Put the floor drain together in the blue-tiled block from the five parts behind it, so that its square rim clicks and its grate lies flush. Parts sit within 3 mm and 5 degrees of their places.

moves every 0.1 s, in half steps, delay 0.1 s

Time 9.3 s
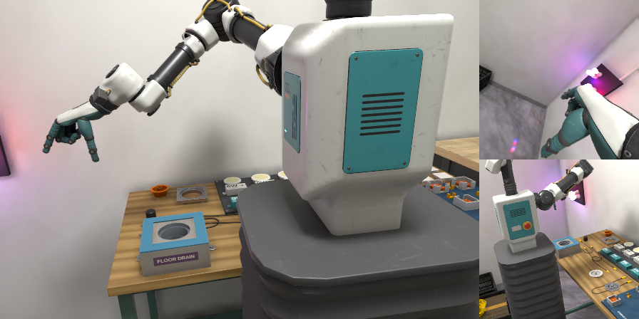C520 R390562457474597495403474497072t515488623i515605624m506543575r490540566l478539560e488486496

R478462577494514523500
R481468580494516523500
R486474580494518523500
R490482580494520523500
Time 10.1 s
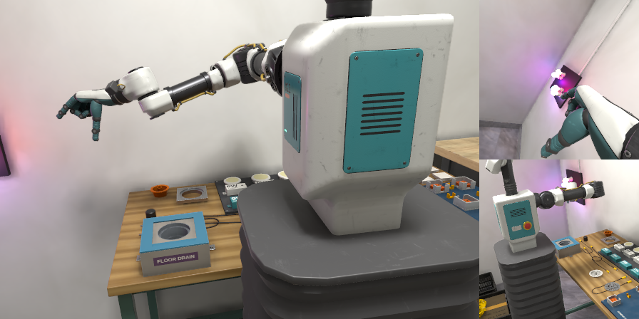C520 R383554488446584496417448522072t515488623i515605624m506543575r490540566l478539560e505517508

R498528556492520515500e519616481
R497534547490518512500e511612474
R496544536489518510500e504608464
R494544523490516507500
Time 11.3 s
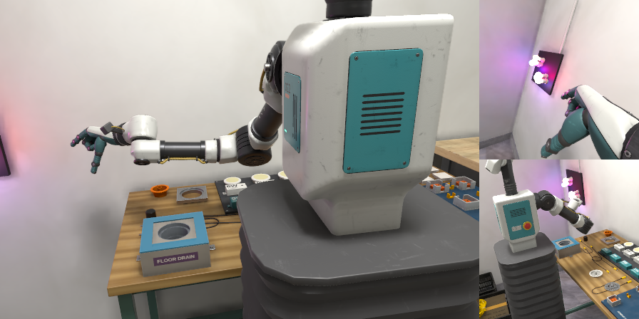C520 R377581497435576498435446554072t515488623i515605624m506543575r490540566l478539560e504571484

R483534459493502499500
R486530460495502498500
R487524462495502498500
R489518467495502498500
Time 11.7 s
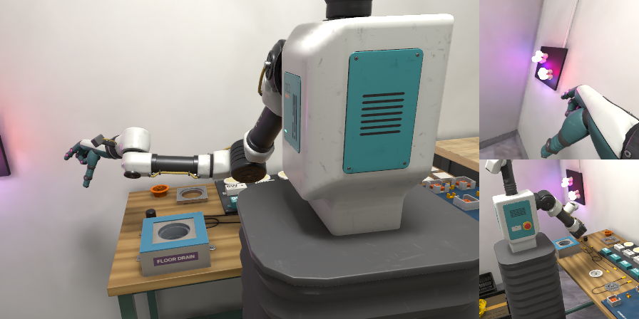C520 R373588490436576496436449557072t515488623i515605624m506543575r490540566l478539560e500579473

R490512472
R493508479497500499500
R497504486
R500500491
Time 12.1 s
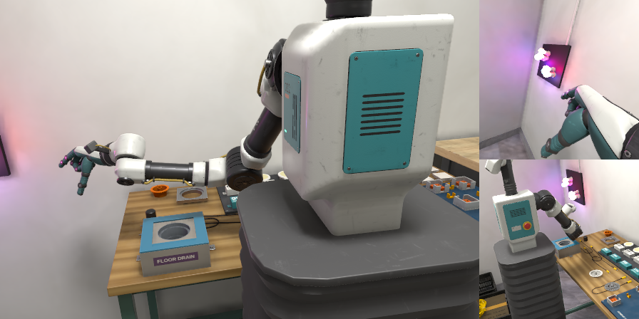C520 R371591485436577495436451559072t515488623i515605624m506543575r490540566l478539560e497582467

hold
hold
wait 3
R503492496
hold
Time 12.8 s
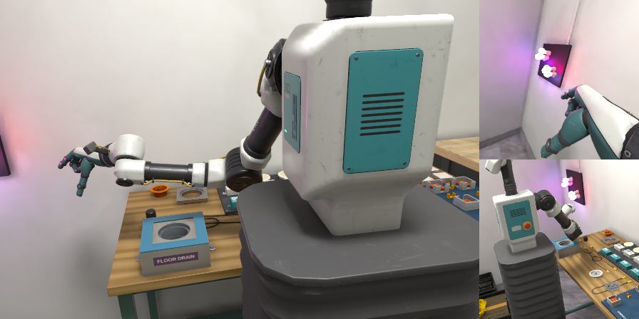C520 R371592484436577494436451559072t515488623i515605624m506543575r490540566l478539560e497582466

hold
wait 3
R507498505501500497500t500502501i500496501
R514502513502500495500t500512502i500483502
R522508529503502489500t500512501i500483501
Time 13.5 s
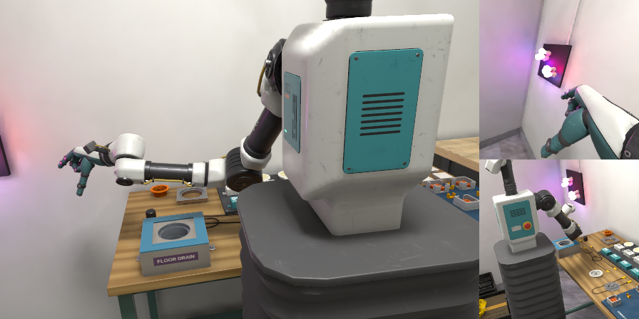C520 R372591484437577494436451559071t515488623i515605624m506543575r490540566l478539560e497582467

R531516542503502485500t500513500i500487500
R542522559505504479500t500508500i500489500
R552528572508504476500i500487500
R556532581508506473500t500503498i500487500
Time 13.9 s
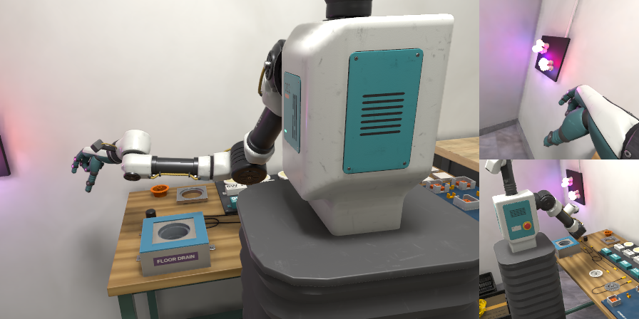C520 R377595492444583497432456559046t515504626i515586625m506543575r490540566l478539560e501579474

R557534583509506470500t500509500i500488500
R556534581509506470500t500511500i500488500
R556534581509504470500t500511500i500490500
R557534583509504470500t500510500i500495500
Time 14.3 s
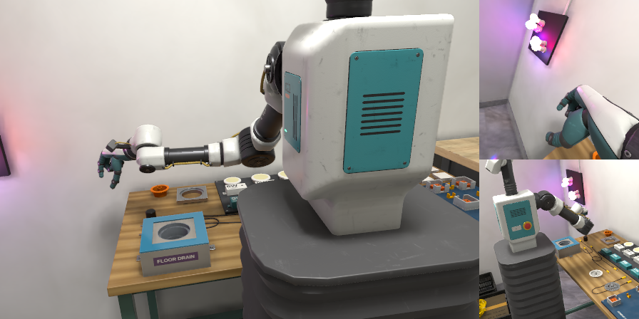C520 R389602509461592504427466559030t515511625i515570626m506543575r490540566l478539560e506571485

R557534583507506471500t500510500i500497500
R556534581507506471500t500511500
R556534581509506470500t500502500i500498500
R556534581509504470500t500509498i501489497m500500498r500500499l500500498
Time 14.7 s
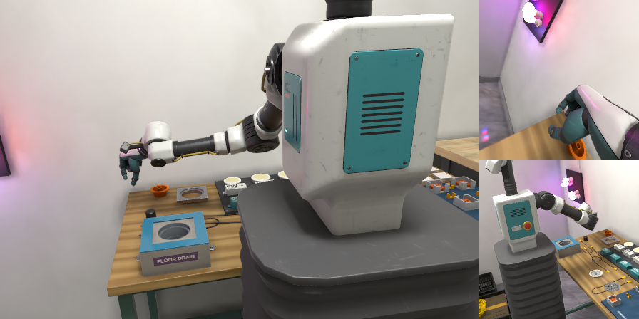C520 R401610526480597509423478561015t515523625i515564626m506543575r490540566l478539560e509564492

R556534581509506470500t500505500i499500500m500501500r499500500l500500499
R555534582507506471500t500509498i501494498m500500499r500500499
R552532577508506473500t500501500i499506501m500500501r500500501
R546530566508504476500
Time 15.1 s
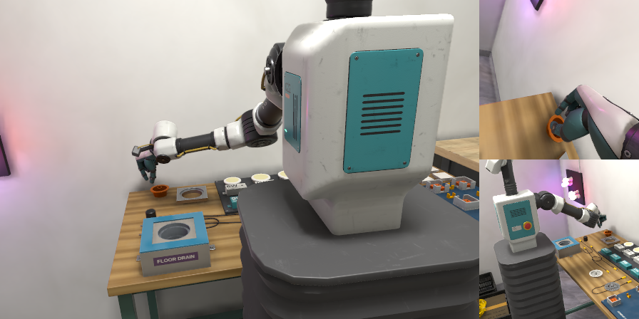C520 R412617542499599515422490562006t515531624i516559625m506544574r490540565l478539559e508561493

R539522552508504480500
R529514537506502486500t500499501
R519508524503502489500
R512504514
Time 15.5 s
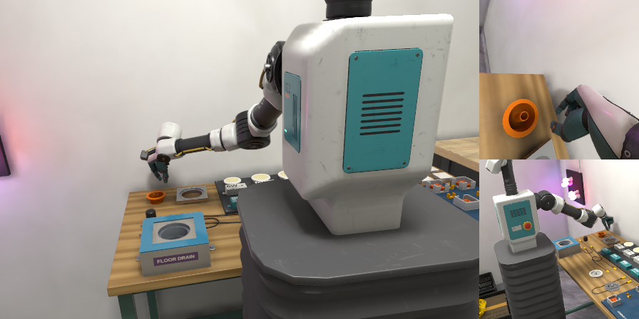C520 R420623554514597519423498564008t515530624i515563625m506544575r490540566l478539559e503562492

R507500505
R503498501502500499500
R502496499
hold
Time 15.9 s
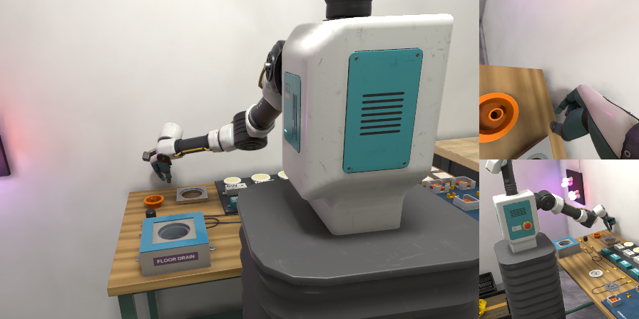C520 R422624556516597519423500564008t515530624i515563625m506544575r490540566l478539559e502562491

hold
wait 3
R501494488
R497494477
R494494458
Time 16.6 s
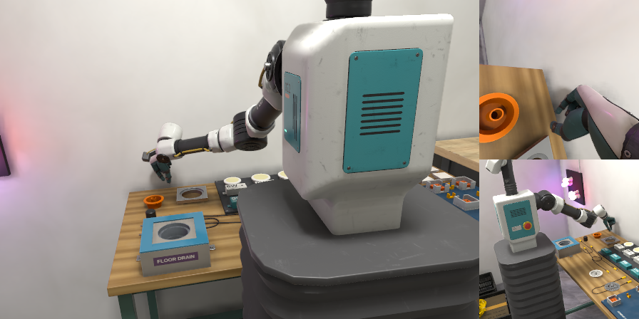C520 R422624556517597520423500564008t515530624i515563625m506544575r490540566l478539559e502562491

R489496440
R485496424
R482496419
R483496421
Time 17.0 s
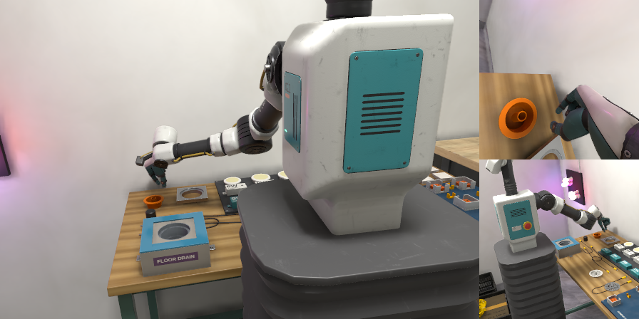C520 R419624544516597520423500564008t515530624i515563625m506544575r490540566l478539559e505565490

R486496431
R490496447
R492496463
R495496478
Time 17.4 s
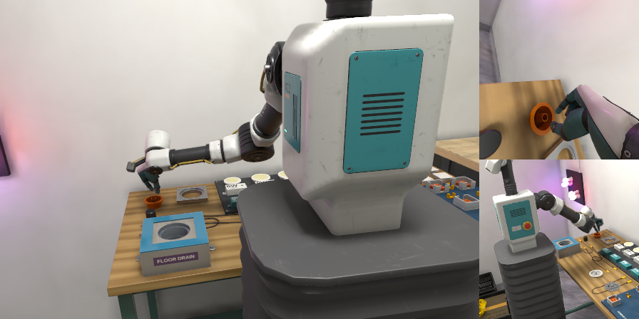C520 R416624532517597520423500564008t515530624i515563625m506544575r490540566l478539559e506569486

R497496486
hold
hold
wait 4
R502506499
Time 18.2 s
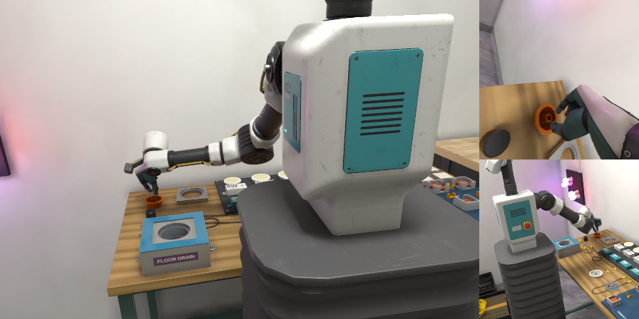C520 R416624530517597520423500564008t515530624i515563625m506544575r490540566l478539559e505570485

R502518499
R501528497
R499528498
R499522498
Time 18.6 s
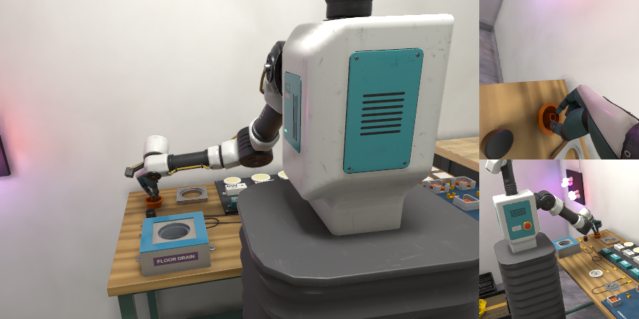C520 R416628530517597520423500564008t515530624i515563625m506544575r490540566l478539559e505572483

R501512497
R502502499
hold
hold
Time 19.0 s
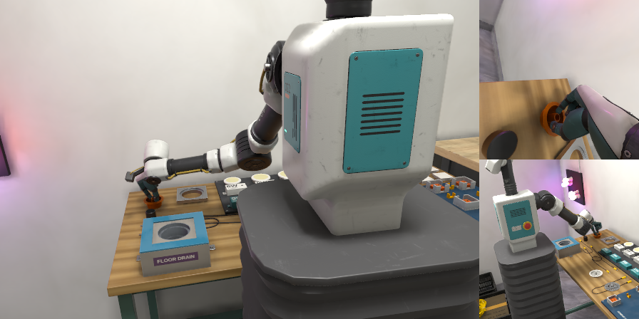C520 R415631530517597520423500564008t515530624i515563625m506544575r490540566l478539559e504573481

hold
Rt500506500i500496500
hold
Rt500506500
Rt500504499m500500499r500500499
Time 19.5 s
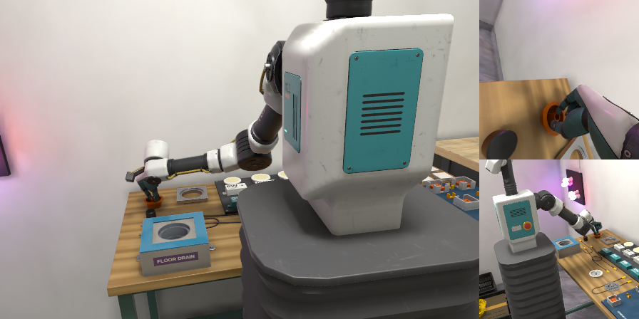C520 R416631530517597520423500564005t515533625i515562626m506544574r490540566l478539559e504573481

Rt501505498i501495498m500500497r500500497l501500498
Rt500507498i501492498
Rm500500497r500500497l501500497
Rm500500497r500500497
hold
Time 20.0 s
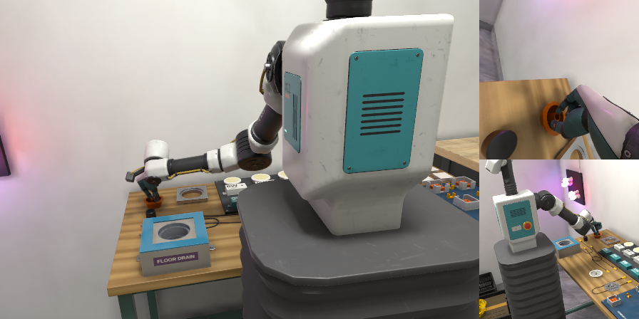C520 R416631530517597520423500564005t515533625i515561626m506544572r490540563l479539557e504573481

Rt501508498m500500497r500501498l500501498
R501490497
R501480497
R503460494500498500500
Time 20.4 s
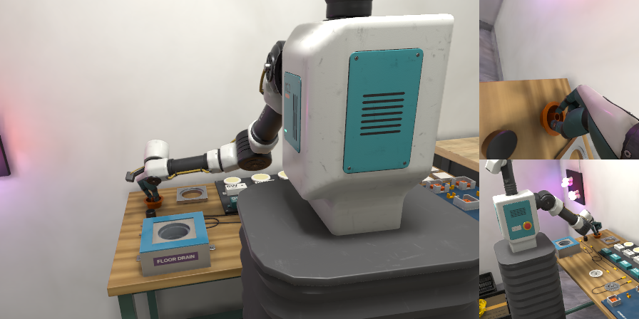C520 R416630530517597520423500564005t515533625i515561626m506544568r490541561l479540555e504573482

R506438486500496500500
R513418468500492500500
R520406449500488500500
R525414423500484500500
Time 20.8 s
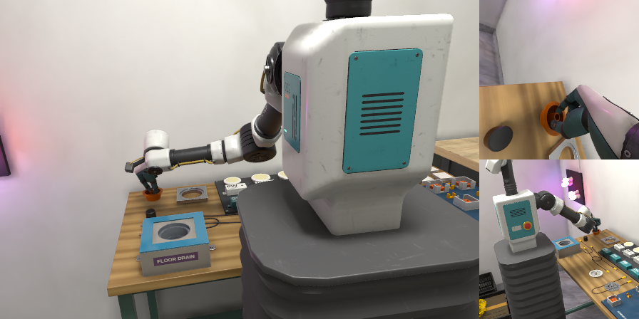C520 R416620528516597520422500562005t515533625i515561626m506544568r490541560l479540554e508568488

R522432400499482498500
R515458383499482498500
R508480378499482498500
R513494375499482498500
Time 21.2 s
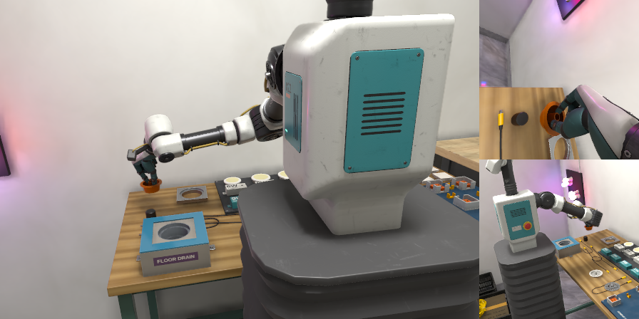C520 R420607511513596523415499553005t515533625i515561626m506544568r490541560l479540554e515558497

R526496378499482498500
R546498385500482500500
R565498396500482500500
R580500403499484498500
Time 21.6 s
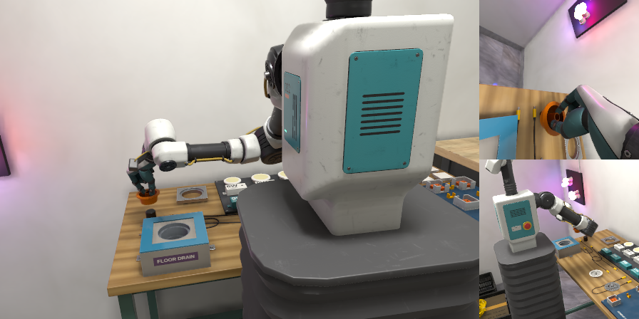C520 R425606487511596524409500542005t515533625i515561626m507544568r490541560l479540554e519573486

R585502408499484498500
R578508411499484498500
R564516416500486500500
R546518428500488500500
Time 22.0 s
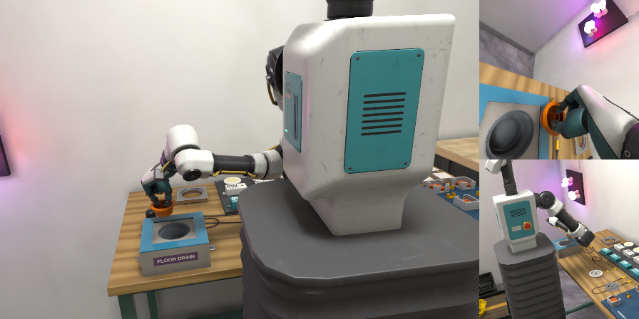C520 R441607470508596525405500532005t515533625i515561626m507544568r490541560l479540554e533582474

R529516444499492498500
R514510463499494498500
R507508478
R503504489
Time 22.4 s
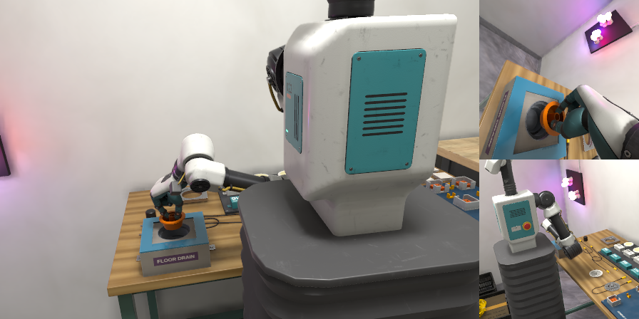C520 R448610458507597525403500526005t515533625i515561626m506544568r490541560l479540554e541592453

hold
hold
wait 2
R498500496
R495500496
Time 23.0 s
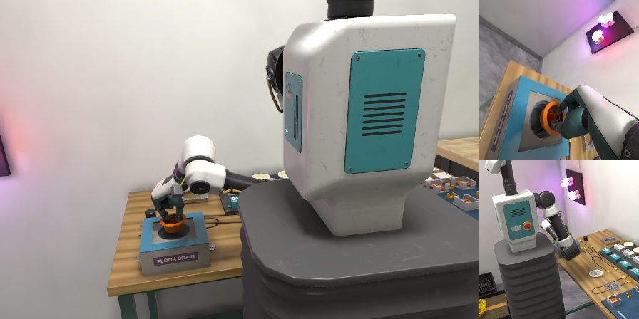C520 R448611457507597525403500526005t515533625i515561626m506544568r490541560l479540554e542592450

hold
hold
Rt502508498i501494498m500500499r500501499
hold
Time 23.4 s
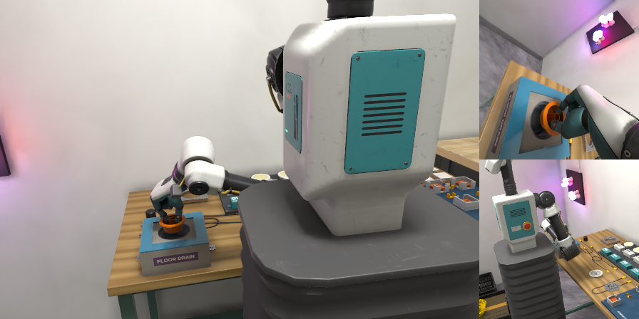C520 R448611457507597525403500526005t515533625i515561626m506544568r490541560l479540554e541593449

hold
hold
hold
hold
R499508498
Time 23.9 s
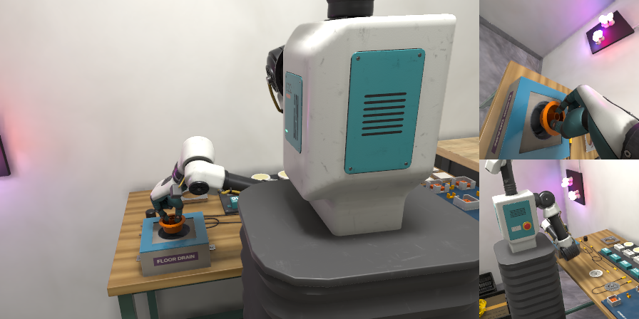C520 R448611457507597525403500526005t516533625i515561626m507544567r490542560l479540554e541593449

R502520499
R502536499
R501546497
R499544498
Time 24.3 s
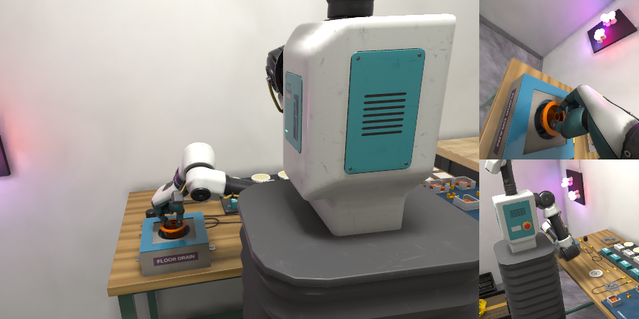C520 R448616458507597525403500526005t516533625i515561626m507544567r490542560l479540554e543592449

R501536497
R499526498
R498524496
R498524496
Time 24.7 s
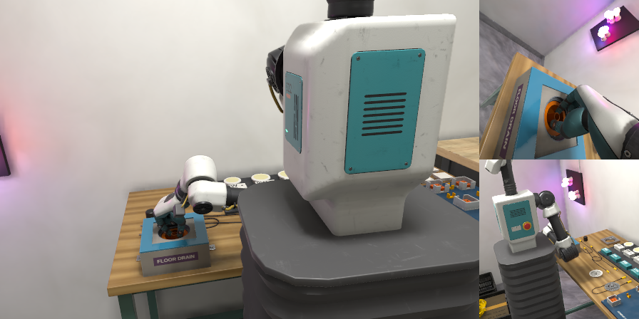C520 R448623458507597525403500526005t516533625i515561626m507544567r490542560l479540554e546592447

R499522498
R499516498
R499510498
hold
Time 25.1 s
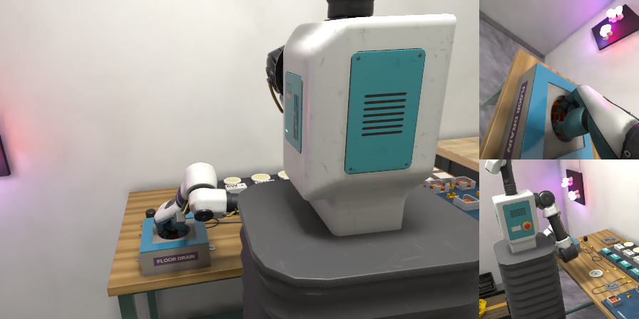C520 R448628458507597525403500526005t516533625i515561626m507544567r490542560l479540554e547592446

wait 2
Rt500504499i500497499
Rt500499500i500499500
Rt500498500i500502500
Rt500497500i500503500
hold
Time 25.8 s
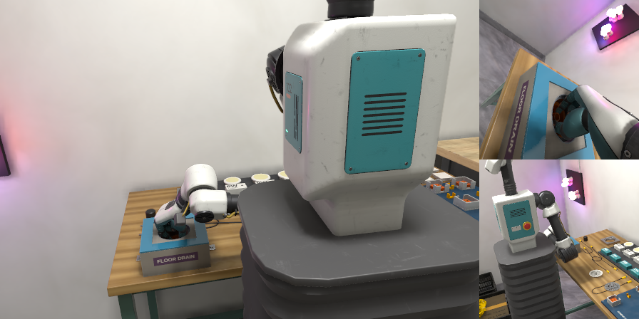C520 R448628457507597525403500526007t515531625i515563626m507544567r490542560l479540554e547592446

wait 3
R499488498t500498500i499503500
R499474498
R498450496i499501500
R497434499i500498500m500500502r500500502l500500502
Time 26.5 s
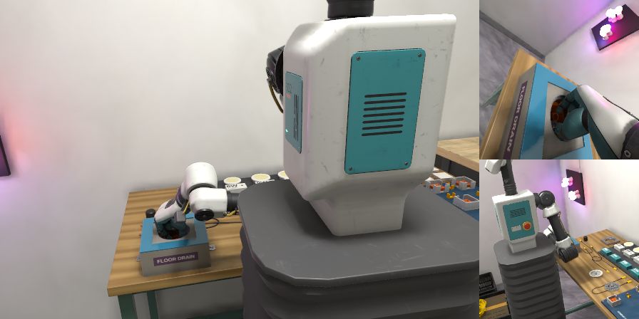C520 R448626458507597525403500526010t515530625i515565625m507544567r490542560l479540554e547592446

R492430506500502500500m500501503r500499504l500499504
R487436518498508501500t500494500i500505500m500501504r500499505
R475448538496518505500t500491500i500509500m500501503r500499503
R463458558494528506500r500500502l500500502
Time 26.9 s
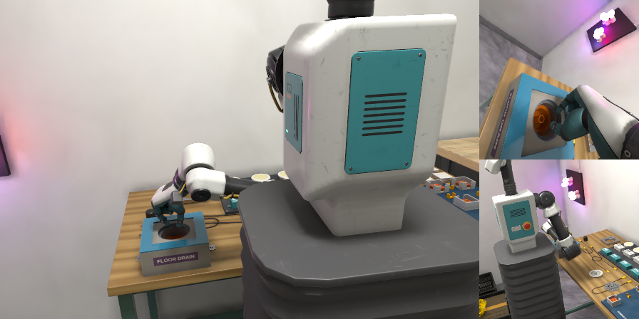C520 R447613460507597524404500529014t515527625i515567625m507545570r491541564l479539558e540590457

R452468575493534508500m500500502
R448474582491538509500
R446482585491540509500r500500501
R446488585491540509500m500499501
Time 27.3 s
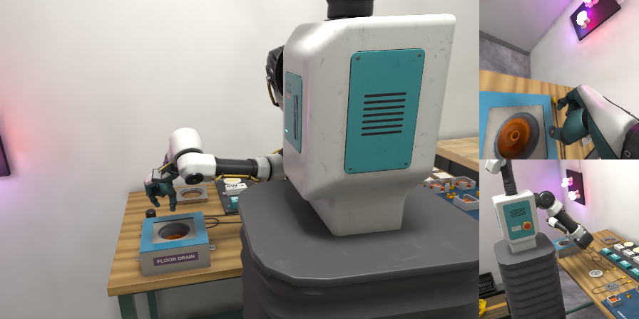C520 R439608473506598518412497547023t515521625i515573626m507545572r491541565l478539559e532580477

R446502585491540509500
R448514582491538509500
R451530578491538509500m499500501
R455542573492538511500
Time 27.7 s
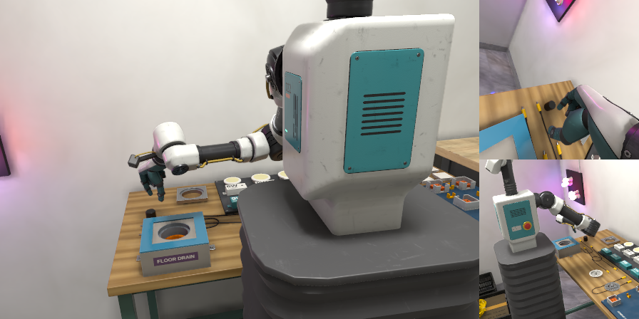C520 R429608489505599510428496569023t515520625i515573626m507544573r491541566l478539559e522569489

R461548564493536508500m500500501
R469546553495530507500
R478540532497522506500
R491534516498516505500
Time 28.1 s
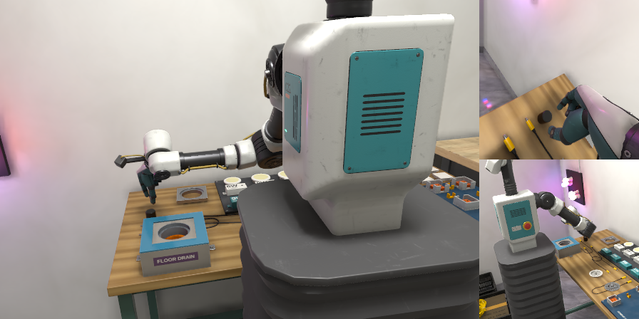C520 R421617503501600504446497584023t515520625i515573626m506544574r491541566l478539559e515574484

R497522504499510503500
R500512500
R501504497500502500500
R501500497
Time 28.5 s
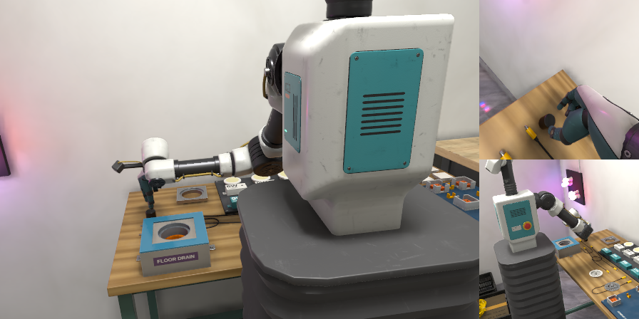C520 R419622505499600502453497588023t515520625i515573626m506544574r491541566l478539559e513577480

hold
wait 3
R502496499
hold
hold
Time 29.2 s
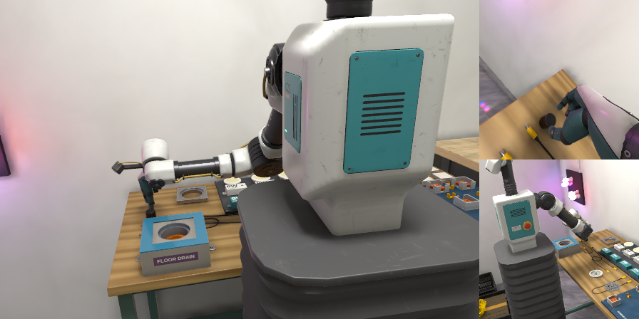C520 R419623505499600502453497588023t515520625i515573626m506544574r491541566l478539559e513578479

R502496499
hold
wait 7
R499508498
R499518498
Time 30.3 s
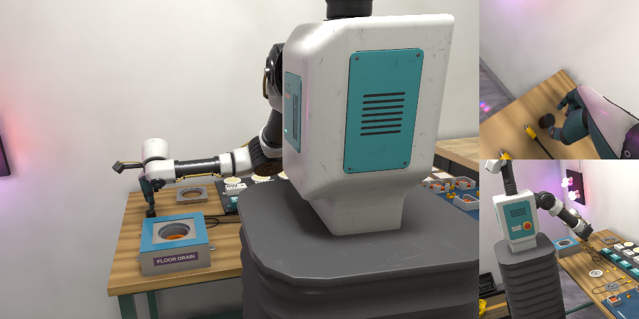C520 R419623505499600502453497588023t515520625i515573626m506544574r491541566l478539559e513577480

R501526497501500502500
R501526497
R501522497
R499512498
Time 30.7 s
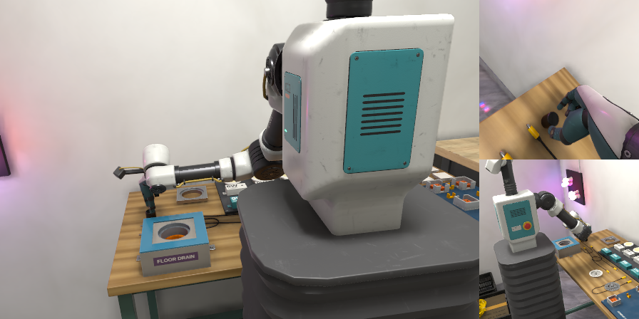C520 R419627505499600503453497588023t515520625i515573626m506544574r491541566l478539559e513579477

hold
hold
hold
Rt500506500i500495500
hold
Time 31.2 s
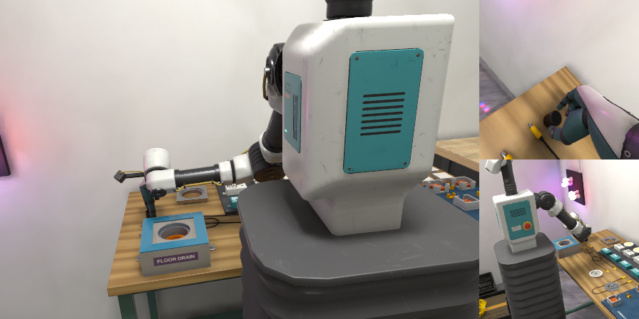C520 R419629505498600503453497588023t515520625i515573626m506544574r491541566l478539559e513580476

Rt500506500i500494500
Rt500505500i500494500
Rt500503499i500497499
Rt500504499i501496499m500500498r500500498l501500498
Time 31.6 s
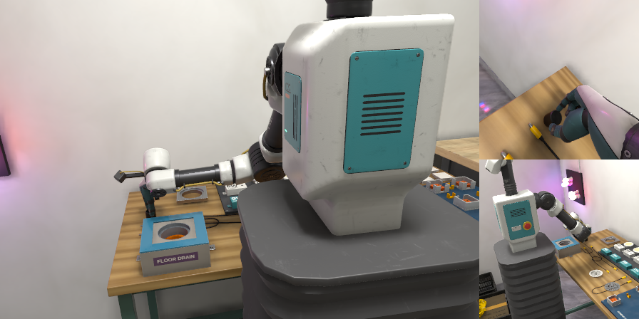C520 R419629505498600503453497588016t515525625i515569626m507544574r491541566l478539559e513580476

R501498497m500500497r500500497
Rl500500497
Ri500497499m500500497r499500498
hold
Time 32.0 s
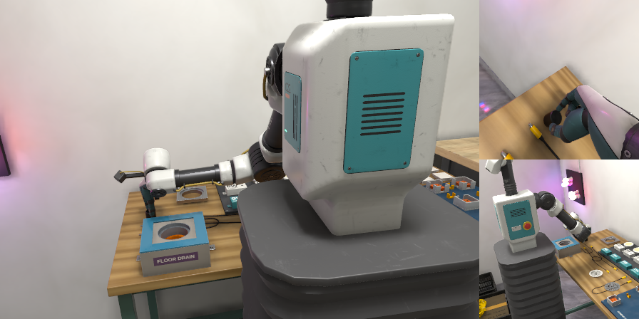C520 R419629505498600503453497588016t515526625i516568626m507544572r491540563l479540557e513580476

hold
R501486497
R501472497
R500446500
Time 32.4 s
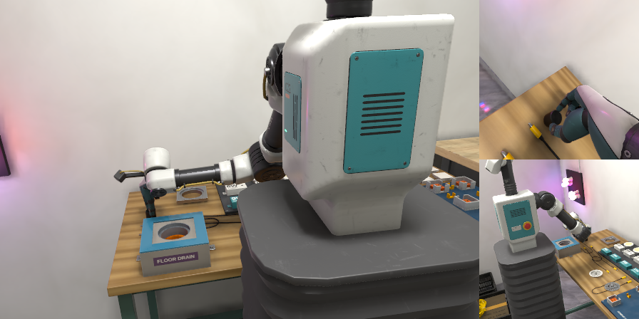C520 R419628505498600503453497588016t515526625i515569625m507544570r490540562l478539556e513580476

R502424499500498500500
R502408495500494500500
R508408485500492500500
R521430466499492498500
